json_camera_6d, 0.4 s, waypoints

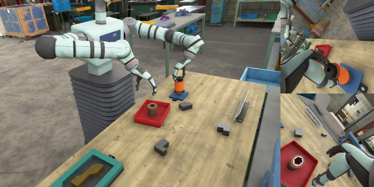R 24 -15 897, 5 87 49, 88 19 -44, 74, tips 13 -4 105, 18 83 106, 3 82 106. L 220 -87 1118, 7 87 49, 82 -33 46, 46, tips 13 -10 105, 18 -68 105, 3 -68 105. Base. Camera 594, -6 -87 -48
{"right": {"position": [0.024, -0.015, 0.897], "rotation": [0.477, -0.451, 0.754, 0.877, 0.191, -0.441], "gripper": 0.074, "thumb": [0.013, -0.004, 0.105], "index": [0.018, 0.083, 0.106], "middle": [0.003, 0.082, 0.106]}, "left": {"position": [0.220, -0.087, 1.118], "rotation": [-0.562, -0.374, 0.737, 0.824, -0.331, 0.460], "gripper": 0.046, "thumb": [0.013, -0.010, 0.105], "index": [0.018, -0.068, 0.105], "middle": [0.003, -0.068, 0.105]}, "base": [0.000, 0.000, 0.000]}

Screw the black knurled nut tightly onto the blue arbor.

{"right": {"position": [0.023, -0.014, 0.896], "rotation": [0.477, -0.451, 0.754, 0.877, 0.191, -0.441], "gripper": 0.074, "thumb": [0.013, -0.004, 0.105], "index": [0.018, 0.083, 0.105], "middle": [0.003, 0.083, 0.106]}, "left": {"position": [0.219, -0.088, 1.117], "rotation": [-0.994, 0.015, 0.104, 0.084, -0.493, 0.866], "gripper": 0.047, "thumb": [0.014, -0.010, 0.105], "index": [0.018, -0.068, 0.105], "middle": [0.003, -0.068, 0.106]}, "base": [0.000, 0.000, 0.000]}
